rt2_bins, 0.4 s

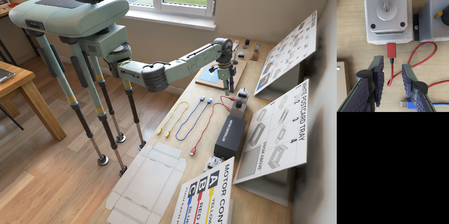R 775 164 83, 26 0 -97, -7 -100 -2, 26. Base. Camera 907 -707 750, -36 62 -69, 89 46 -5

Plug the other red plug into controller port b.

0 102 103 138 145 81 94 200 128 128 128
